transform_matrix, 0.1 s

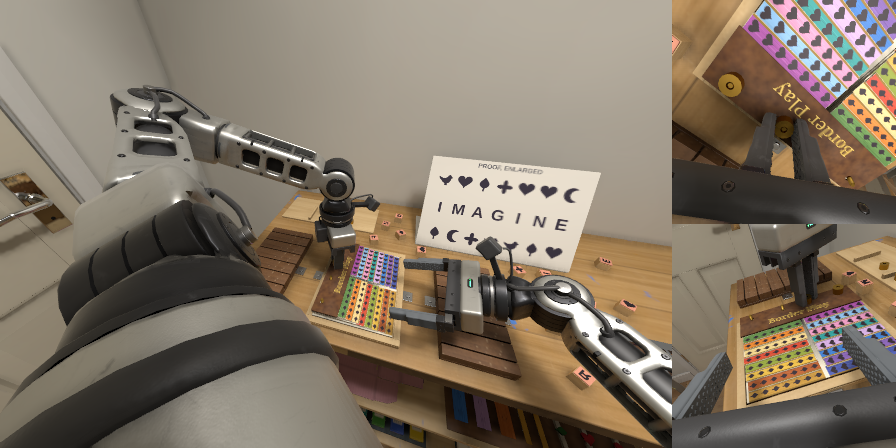R 335 219 85, -50 79 -34, 84 54 0, 110. L 287 376 43, 0 0 -100, -33 -94 0, 18. Base. Head 57 38. Camera 87 72 435, 43 66 -62, 84 -54 0
right matrix: -0.186 0.844 -0.503 0.335 0.290 0.537 0.792 0.219 0.939 0.001 -0.344 0.085; gripper: 0.110
left matrix: 0.945 -0.327 -0.001 0.287 -0.327 -0.945 -0.002 0.376 0.000 0.003 -1.000 0.043; gripper: 0.018
base: 0.000 0.000 0.000
head: 0.995 0.663

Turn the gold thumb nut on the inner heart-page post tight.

right matrix: -0.186 0.844 -0.503 0.334 0.290 0.537 0.792 0.219 0.939 0.002 -0.344 0.085
left matrix: 0.712 -0.702 -0.001 0.286 -0.702 -0.712 -0.002 0.377 0.000 0.002 -1.000 0.043; gripper: 0.008
